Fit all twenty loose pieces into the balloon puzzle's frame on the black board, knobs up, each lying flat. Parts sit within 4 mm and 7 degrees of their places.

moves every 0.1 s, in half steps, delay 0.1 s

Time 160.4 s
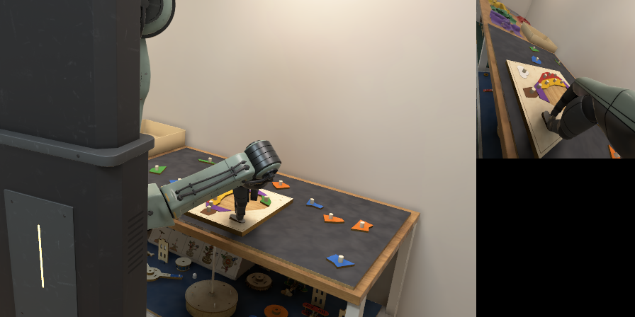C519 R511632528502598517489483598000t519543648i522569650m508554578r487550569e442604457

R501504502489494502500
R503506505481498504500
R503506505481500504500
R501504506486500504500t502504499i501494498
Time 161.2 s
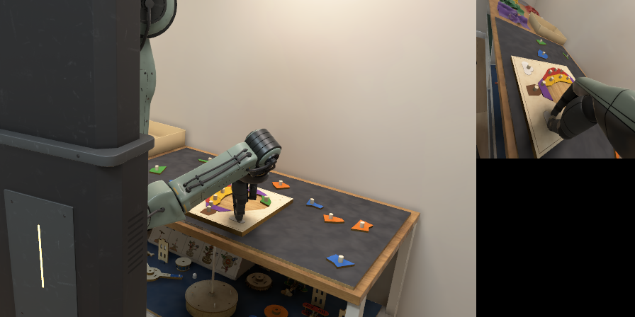C519 R511633529499600502487498599000t520543648i522570650m508554578r487550569e450605459

hold
R500500500
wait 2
Rt500502499i500497499
Rt500501500i500501500
Rt500499500
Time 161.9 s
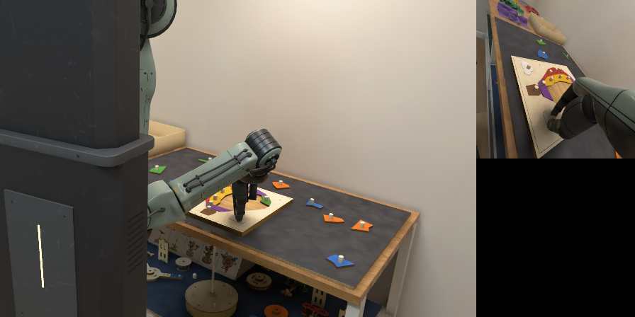C519 R511633529499600502487498599000t520542648i521570650m508554578r487550569e450605459

Ri500501500
Rt500499500i500501500
Rt501499500i500501500
Rt500497500i499504500
Ri499503500
Rm500500502r500499503
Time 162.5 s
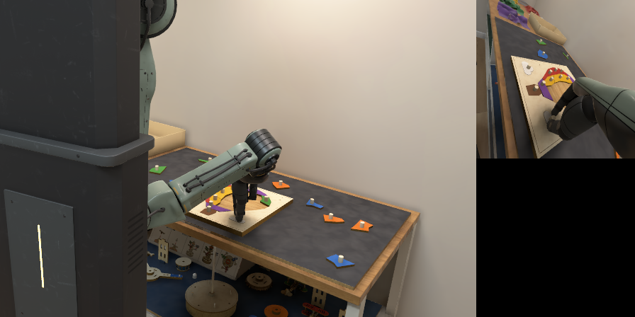C519 R511633529499600502487498599005t520540648i521573650m508553578r487550569e450605459

Rt500498500i500501500m500501505r500499506
R500496500i500501500m500499508r500499507
R500488500r500499506
R500480500m500500503r500499504
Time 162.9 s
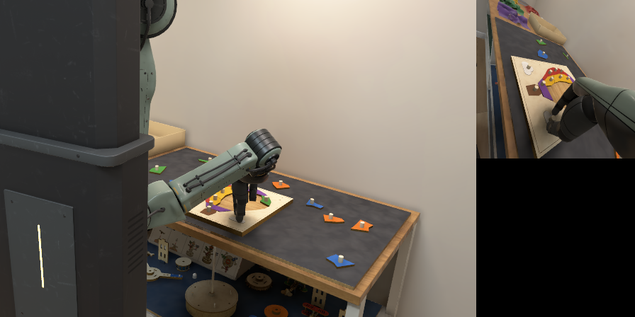C519 R511633529499600502487498599007t520538648i521575650m508553584r487549576e450605459

R500472500m500500503r500499503
R509468495t500499501
R521468485500502500500r500500501
R542476473500504500500m500500502
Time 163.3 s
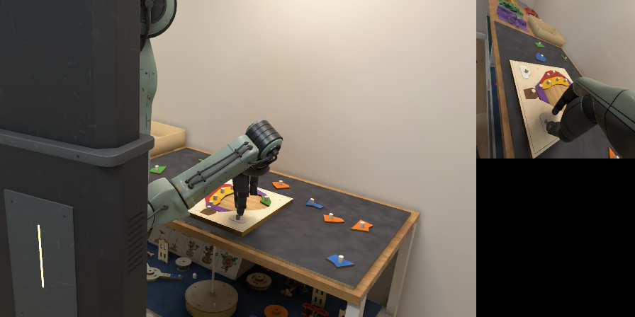C519 R513627528499600502487497599008t520537649i521575650m508553588r487548579e453605461

R563486458500506500500
R581494445498508501500
R592500436497508499500
R599502432497508499500
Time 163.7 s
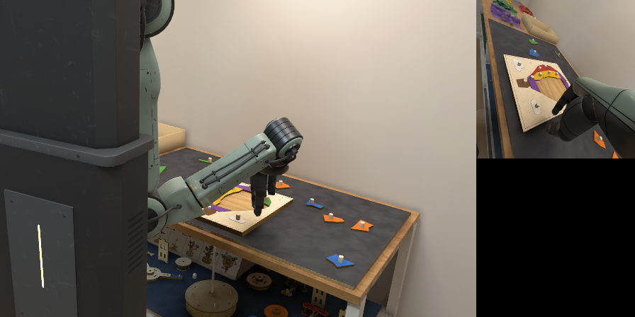C519 R528624518499600503492497600008t520537649i521575650m508553589r487548580e463605464

R601500431497510499500
R601500431496510500500
R601502431495510499500
R599504432496510498500
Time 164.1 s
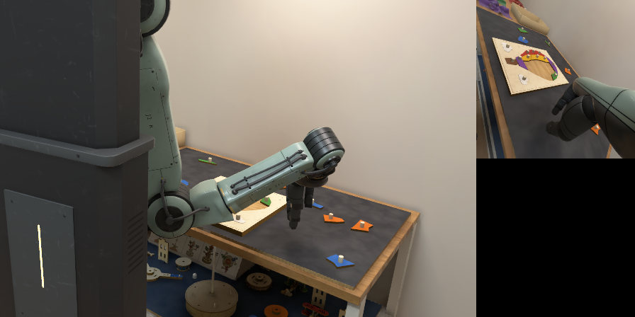C519 R550624503499600502499498600008t520537649i521575650m508553589r487548580e480602464

R595510436499508498500
R581514445497506499500
R561516459496506498500
R538514475
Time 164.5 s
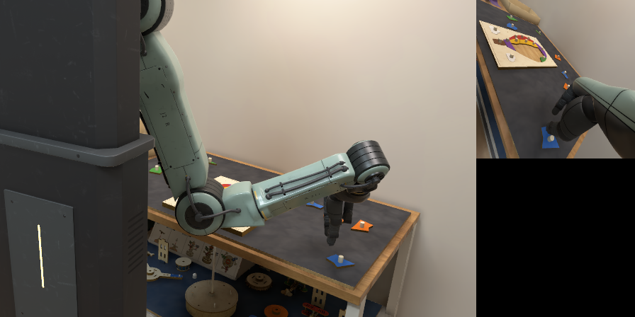C519 R569626490499600501505499600008t520537649i521575650m508553589r487548580e494598461

R518510487
R507506496499502498500
hold
hold
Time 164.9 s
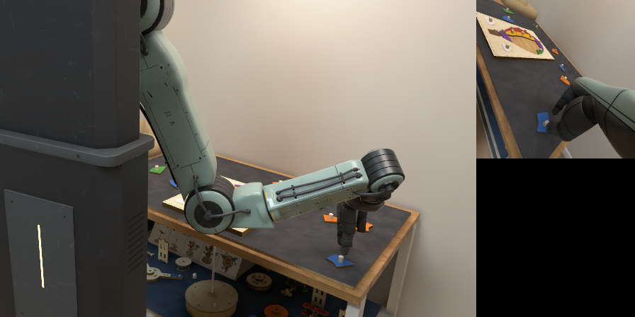C519 R573628487500600500507500600008t520537649i521575650m508553589r487548580e495597460

hold
hold
hold
R500510500
R500522500
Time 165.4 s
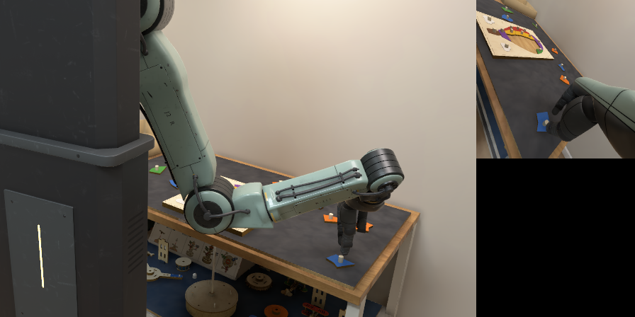C519 R573629487500600500507500600008t520537649i521575650m508553589r487548580e495597460

R500528500
R498528501
R498522501
R500516500
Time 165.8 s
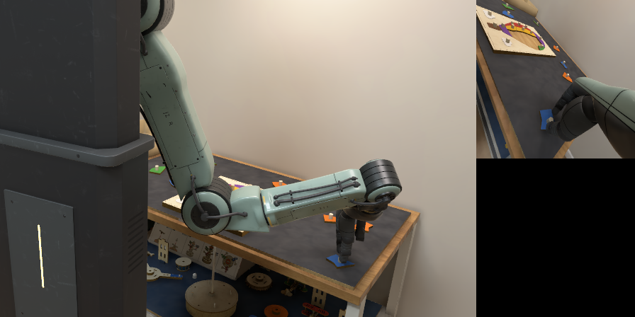C519 R573635487500600500507500600008t520537649i521575650m508553589r487548580e493598461

hold
hold
Rt500503500i500498500
Rt500506500i501495500
R500500500
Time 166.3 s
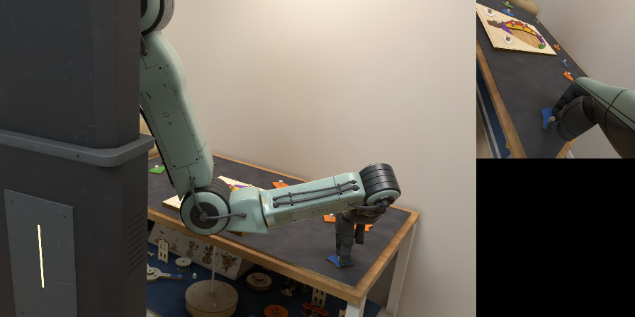C519 R573636487500600500507500600007t520538649i521575650m508553589r487548580e493598461

Rt500503499i500498499
Rt500507498i500494498m500500498r500500498
Rt500507498i500493498m500499496r500500496
Ri501494499
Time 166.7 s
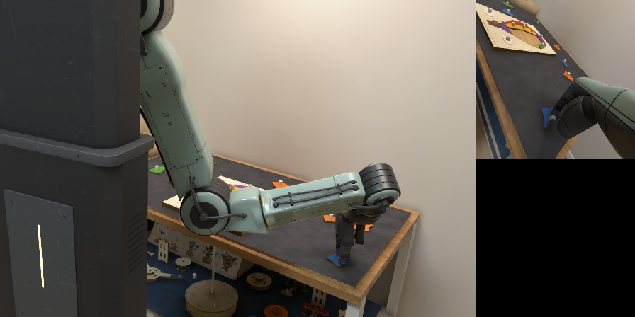C519 R573636487500600500507500600000t520543648i521570650m508553588r487548579e493598461

R500492500m500500496r500500496
R500484500m500500496r500500497
R500474500m500500496r500500497
R498468501m500500496r500501497
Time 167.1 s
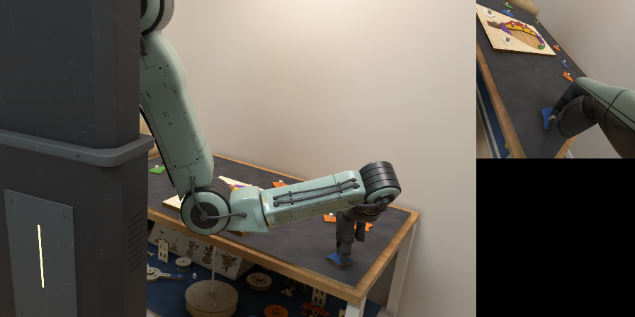C519 R574633487500600500507500600000t519543649i522570650m508552583r487548574e494598461

R500472500
R500482500m500501497r500501498
R500492500r500501498
hold
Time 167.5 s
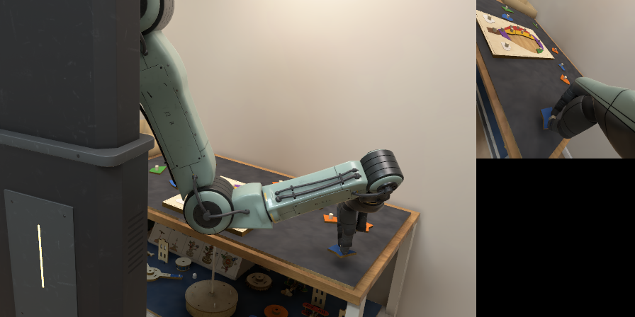C519 R573628487500600500507500600000t519543649i522570650m508553579r487549571e495597460

hold
R496496505500502500500
R491492512500504500500
R479488531500512500500
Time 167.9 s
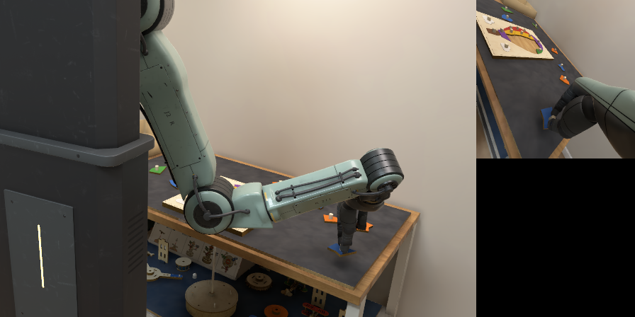C519 R573628488500600500508500600000t519543649i522570650m508553579r487550570e494598461

R467486550500522500500
R453486570500532500500
R442488586500538500500
R435492595500540500500
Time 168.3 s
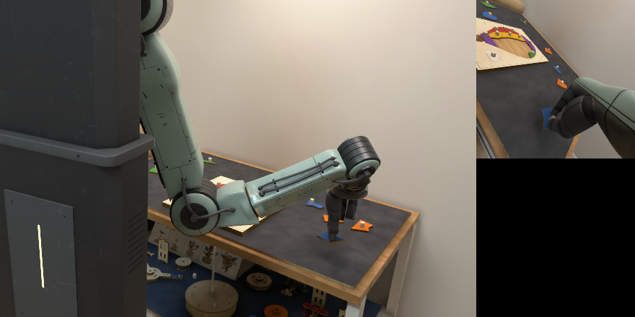C519 R564625501500600500527500596000t519543649i522570650m508553579r487550570e480602465

R436496596502542499500
R441498589502540499500
R445500579502536499500
R449500575502532499500
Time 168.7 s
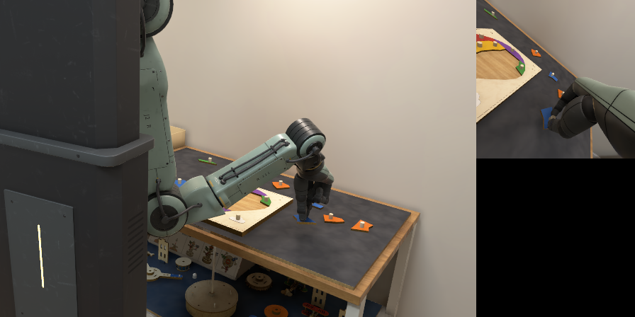C519 R550624521500600499555501583000t519543648i522570650m508553579r487550570e464604466

R453500573502530499500
R454500572503530501500t502505498m500500499r500501499
R453502570501530502500
R453500570500530500500
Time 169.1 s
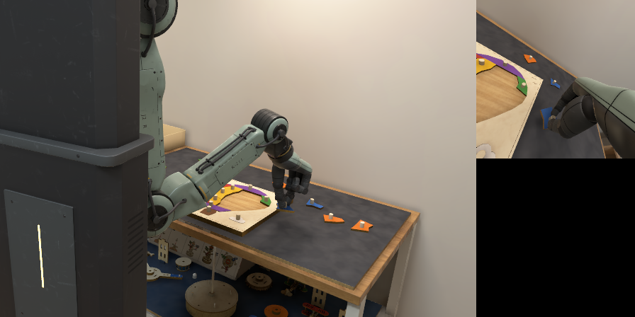C519 R540624536500600500573500568000t519543648i522570650m508553578r487551569e460605465

R453500570502530499500
R454500572503530501500
R453500573503532501500
R448500577501532502500
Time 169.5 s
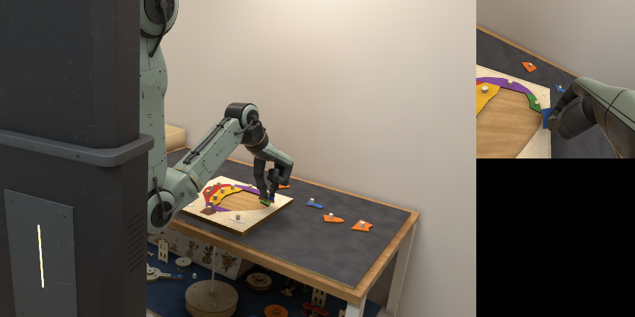C519 R529624552500600500587500548000t520543648i522570650m509553578r487551569e461604471

R444504582501534502500
R448506580500534500500
R457508565500528500500
R472510542501518502500
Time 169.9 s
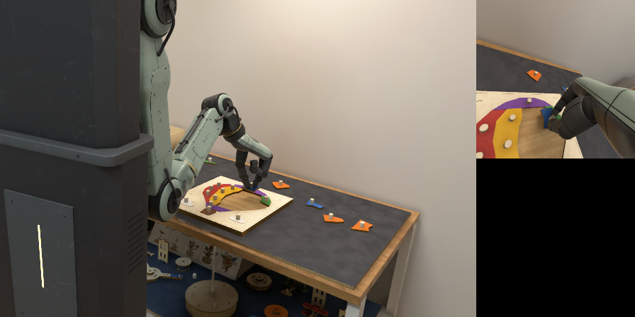C519 R517625569501600500597499525000t520543648i522570650m509553578r487551569e463602484

R486512520501510502500
R495514508
R498516501501500497500
R498516501
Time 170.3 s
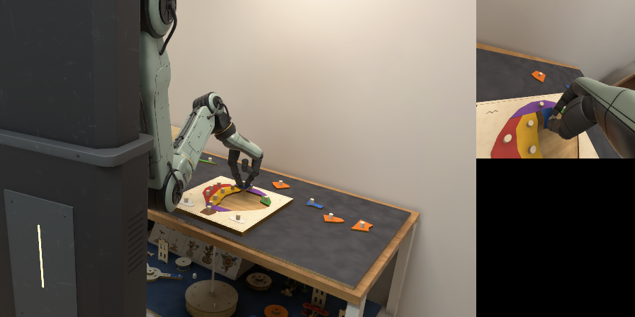C519 R514628573500600501598499518000t520543648i522570650m509553578r487551569e463602486

R500518500501500497500
R500518500
R500516500
R498512501
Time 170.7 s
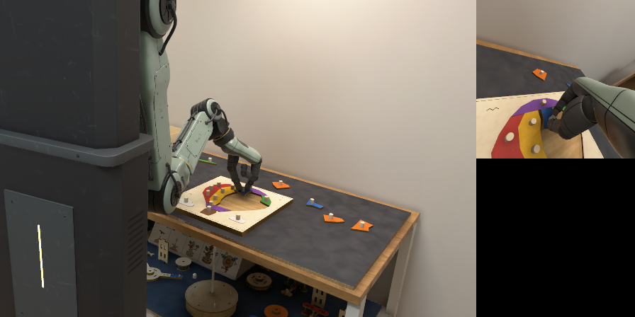C519 R514632574502600501598497518000t520543648i522570650m509553578r487551569e462602484

R497508507
R496504509
R499502505
R500502500
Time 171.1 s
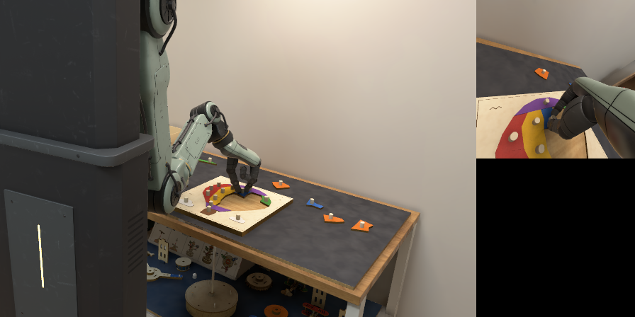C519 R514633575502600501598497518000t520543648i522570650m509553578r487551569e462602485

R500502500
hold
hold
hold
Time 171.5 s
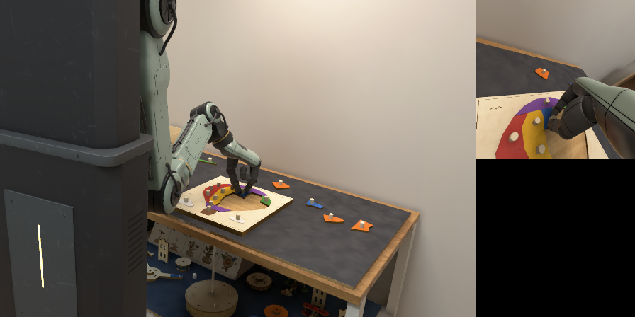C519 R514633575502600501598498518000t520543648i522570650m509553578r487551569e462602485

hold
Rt501503500i501496499
Rt500501500i500499500
Rt500499500i500501500
hold
Rt500499500i500501500
Rt501499500i500501500
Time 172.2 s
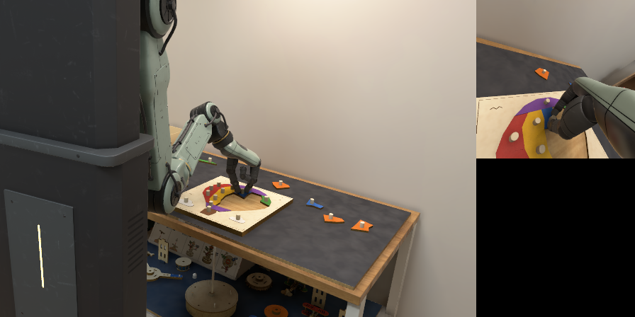C519 R514634575502600501598498518002t519542648i522572650m509553578r487551569e462602485

Rt500496500i499503500
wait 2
Rt500499500i500501500
R500498500
R500490500
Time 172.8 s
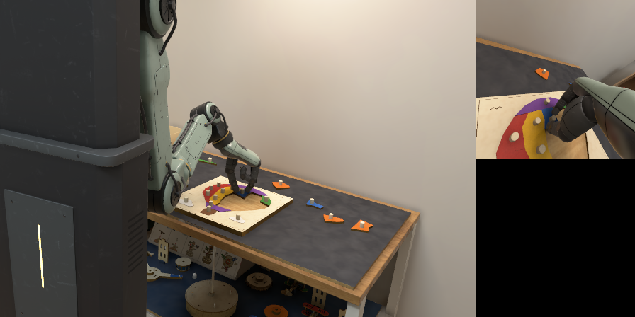C519 R514634575502600501598498518007t519538648i521574650m509553578r487551569e462602485

R500480500m500500502r500499504
R500472500t500499500i500501500r500499506
R494468501500496500500m499499509r500498508
R482468506500490500500r500499506
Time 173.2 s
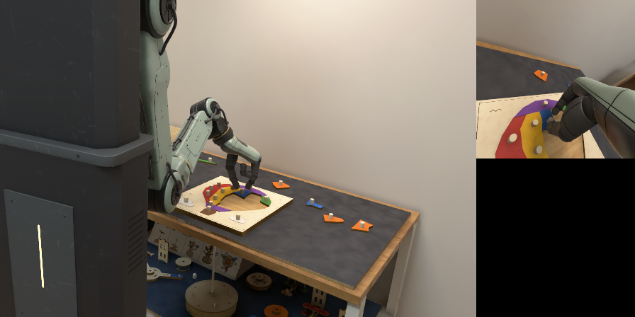C519 R514629575502600501598497518007t519538648i521575650m509553580r487550573e463602486

R463474513498480501500m500500505r500499505
R442484523498468501500m500500503
R424494529498456501500m500500503
R410498533498448501500m500500503
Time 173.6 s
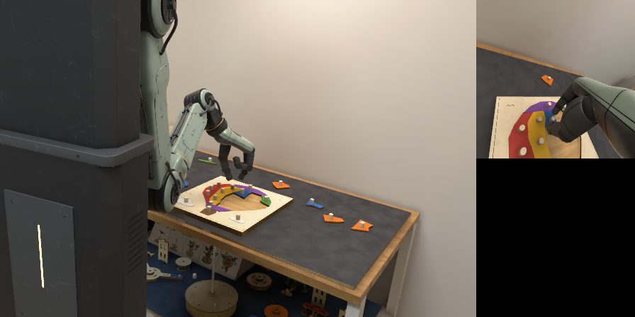C519 R504624578502600501593498537007t519537648i521576650m508552587r487549579e460602485

R404500534499446503500
R399502534499444503500
R402504535499446503500
R407508535501448502500
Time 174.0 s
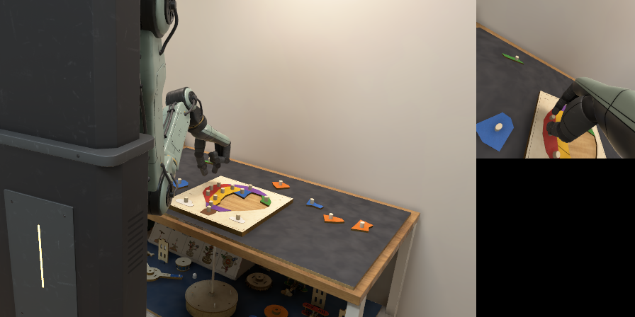C519 R482624585502600500570499572008t519537648i521576650m508552589r487549579e457603483

R416512531502452503500
R434516523500462504500
R455516515499476503500
R477512509501488502500
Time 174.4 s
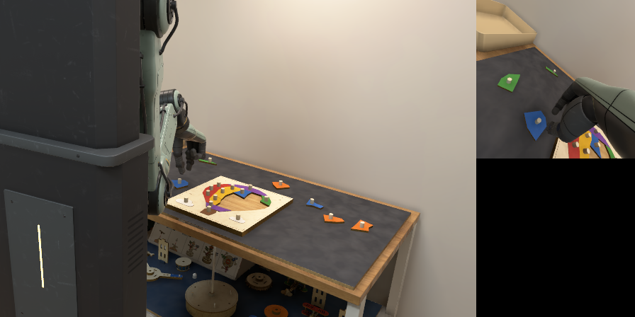C519 R465627591501600500544500590008t519537648i521576650m508552589r487549579e456603483

R493508504501494502500
R500504500
hold
hold
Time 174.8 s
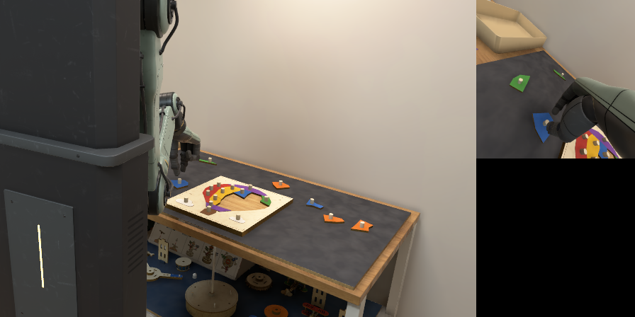C519 R463628592501600500540500592008t519537648i521576650m508552589r487549579e456603482

hold
hold
R500510500
R500522500
R500526500
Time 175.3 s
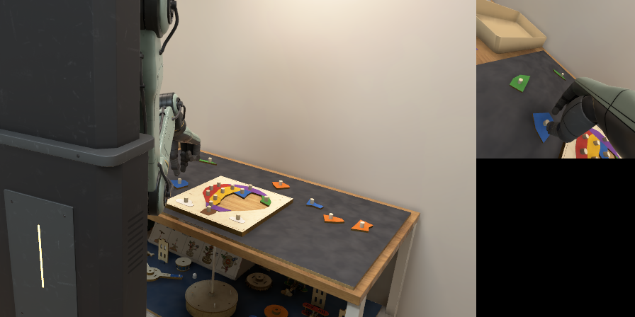C519 R463630592500600500540500592008t519537648i521576650m508552589r487549579e456603482

R500526500
R500524500
R500516500
hold
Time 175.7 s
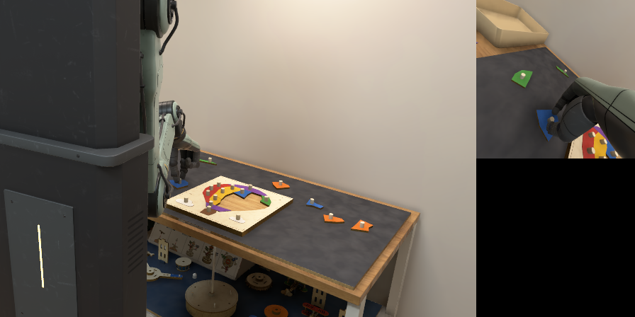C519 R463635592500600500540500592008t519537648i521576650m508552589r487549579e456603480

R500502500
Ri500498500
Rt500503501i500495500
hold
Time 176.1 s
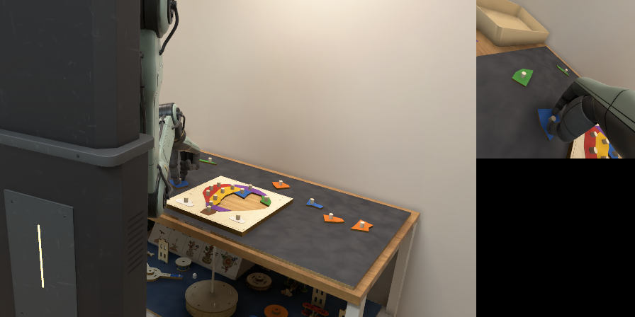C519 R463636592500600500540500592006t519538648i521574650m508552589r487549579e456603480

Rt500504500i500496500
Ri500497499
Rt500506498i501494498m500500498r500500498
Rt500499500i500499500m500500501r500500501
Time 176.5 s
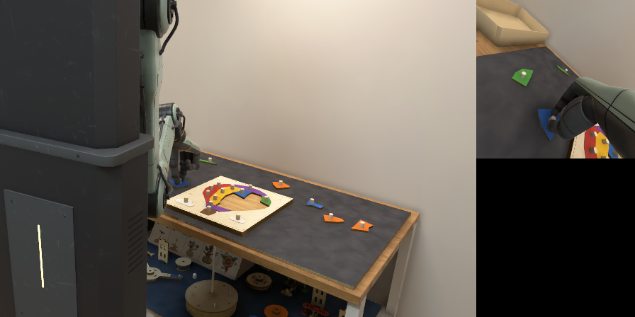C519 R463636592500600500540500592000t519541648i522569650m508552589r487549579e456603480

Rt500503499i500497499m500500499r500500499
R500498500t501506499i501494499m500500496r500500497
R500492500m500500496
R500484500i501495499m500500496r500500496
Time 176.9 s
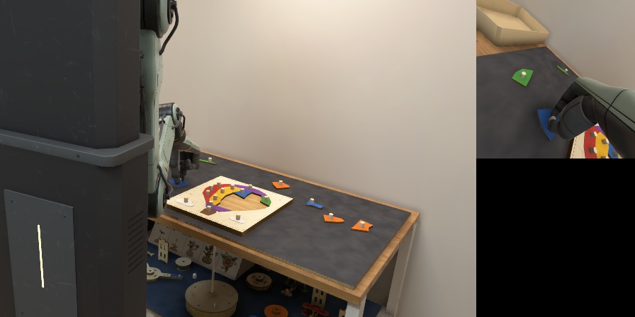C519 R463635592500600500540500592000t519542648i522569650m508552586r487549576e456603480

R500474500t501506498i501494498m500500496r500500497
R500466500r500500497
R500472500m500500496r500500497
R500484500m500500496r500501497
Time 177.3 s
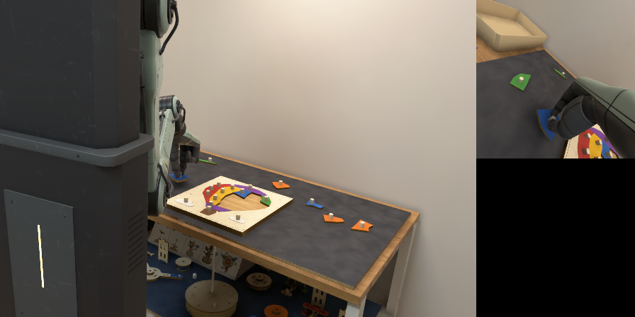C519 R463629592500600500540500592000t520542648i522568650m508553582r487549573e456603482

R500492500
hold
Rm500501499r500501498
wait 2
R503496498500504500500
